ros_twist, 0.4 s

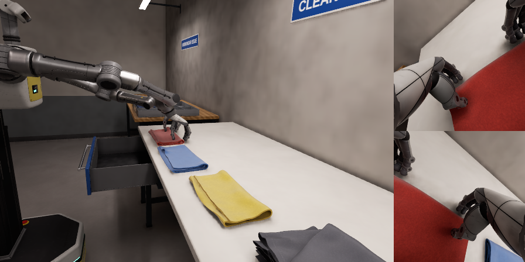R 841 -111 846, -7 0 -100, 100 0 -7, 49, tips 13 18 134, 25 83 135, 6 84 135, -11 84 131. L 838 83 846, -7 0 -100, -100 0 7, 49, tips 13 -18 134, 25 -84 136, 7 -83 135, -12 -85 131. Base. Camera 480 -1403 1227, 33 91 -24, 94 -33 3

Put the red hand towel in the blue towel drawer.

right_twist: {linear: {x: -0.003, y: 0.000, z: -0.019}, angular: {x: 0.01, y: 0.04, z: 0.01}}
right_gripper: {position: 0.049}
right_thumb: {thumb_x: 0.000, thumb_y: 0.000, thumb_z: 0.000}
right_index: {index_x: 0.000, index_y: 0.000, index_z: 0.000}
right_middle: {middle_x: 0.000, middle_y: 0.000, middle_z: 0.000}
right_ring: {ring_x: 0.000, ring_y: 0.000, ring_z: 0.000}
left_twist: {linear: {x: -0.004, y: -0.001, z: -0.018}, angular: {x: -0.01, y: 0.02, z: 0.00}}
left_gripper: {position: 0.049}
left_thumb: {thumb_x: 0.000, thumb_y: 0.000, thumb_z: 0.000}
left_index: {index_x: 0.000, index_y: 0.000, index_z: 0.000}
left_middle: {middle_x: 0.000, middle_y: 0.000, middle_z: 0.000}
left_ring: {ring_x: 0.000, ring_y: 0.000, ring_z: 0.000}
cmd_vel: {linear: {x: 0.000, y: 0.000}, angular: {z: 0.000}}
